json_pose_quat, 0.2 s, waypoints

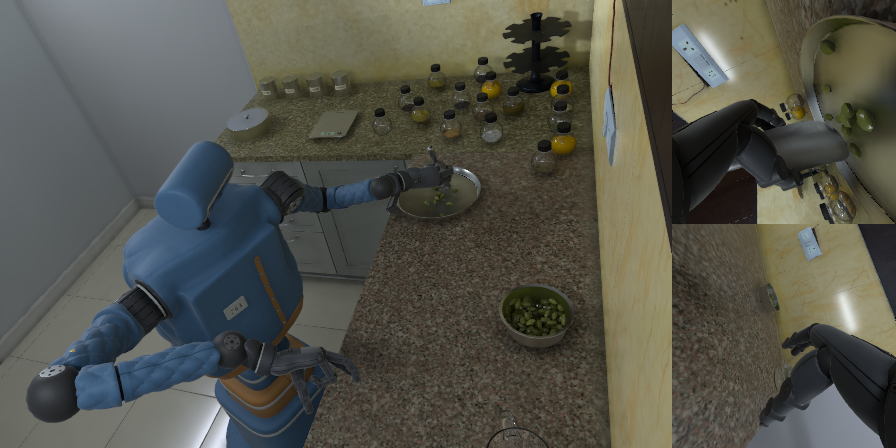R 556 -109 1011, 58 -5 -81, 42 87 24, 96, tips 17 -10 123, 29 104 124, 6 104 125, -13 40 66. L 302 690 953, -24 93 -28, -96 -27 -8, 58, tips 16 -6 124, 27 -83 125, 6 -78 124, -14 -43 56. Camera 1104 -411 1900, -61 49 -62, 74 63 -23
{"right": {"position": [0.556, -0.109, 1.011], "rotation": [0.301, 0.246, 0.920, 0.051], "gripper": 0.096, "thumb": [0.017, -0.010, 0.123], "index": [0.029, 0.104, 0.124], "middle": [0.006, 0.104, 0.125], "ring": [-0.013, 0.040, 0.066]}, "left": {"position": [0.302, 0.690, 0.953], "rotation": [0.388, -0.650, 0.465, 0.460], "gripper": 0.058, "thumb": [0.016, -0.006, 0.124], "index": [0.027, -0.083, 0.125], "middle": [0.006, -0.078, 0.124], "ring": [-0.014, -0.043, 0.056]}}

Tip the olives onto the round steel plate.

{"right": {"thumb": [0.017, -0.011, 0.123], "index": [0.028, 0.104, 0.124], "ring": [-0.014, 0.040, 0.067]}, "left": {"position": [0.302, 0.690, 0.952], "rotation": [0.387, -0.650, 0.465, 0.460], "gripper": 0.044, "thumb": [0.019, -0.039, 0.121], "index": [0.025, -0.062, 0.122], "middle": [0.006, -0.062, 0.119], "ring": [-0.013, -0.043, 0.057]}}
